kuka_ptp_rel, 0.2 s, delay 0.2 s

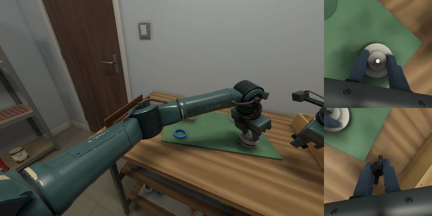R joints 93 55 -78 104 -105 88 -5, 535 -272 913, 41 -3 -91, 72 -60 35, 17. L joints 86 -7 -73 58 -108 74 11, 569 -158 875, 29 -37 -88, -78 -62 0, 32. Torso joints 243. Base. Camera 114 32 1197, 81 31 -50, 36 -93 0

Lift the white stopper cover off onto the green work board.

R: PTP_REL {A1 0.02, A2 -0.06, A3 -0.01, A4 -0.03, A5 -0.01, A6 0.04, A7 0.02}
R: GRIP(8.5)
L: PTP_REL {A1 1.59, A2 1.34, A3 0.99, A4 1.61, A5 1.14, A6 1.86, A7 0.31}
L: GRIP(17.9)
